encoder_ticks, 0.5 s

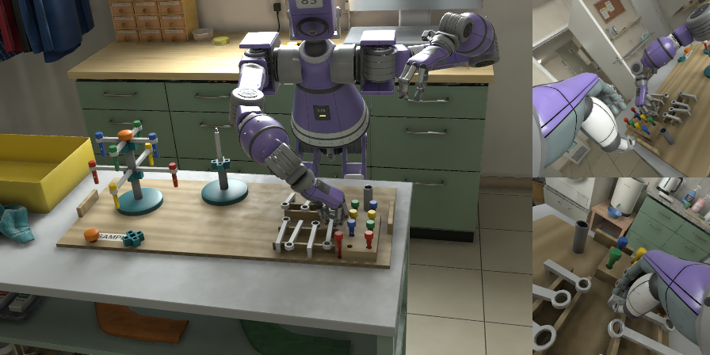R joints 118 -1 -101 36 134 -67 -60, 589 98 50, -14 0 -99, 0 100 0, 6, tips 15 37 124, 24 58 125, 7 59 125, -10 40 64. L joints 122 109 -56 131 122 -57 -7, 363 290 307, 31 -22 -92, -76 53 -38, 45, tips 15 -16 124, 24 -77 125, 6 -77 125, -10 -40 66. Torso joints 382. Base. Camera 1936 301 934, -85 -23 -48, -21 97 -9
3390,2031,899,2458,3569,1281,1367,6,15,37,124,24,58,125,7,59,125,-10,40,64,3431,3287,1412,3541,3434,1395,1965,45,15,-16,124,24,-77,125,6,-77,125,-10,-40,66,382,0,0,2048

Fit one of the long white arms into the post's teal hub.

3482,2137,868,2662,3576,1362,1523,0,17,57,116,22,48,122,6,50,120,-10,41,59,3432,3286,1414,3541,3434,1394,1966,45,15,-16,124,23,-76,125,6,-77,125,-10,-40,66,382,0,0,2048
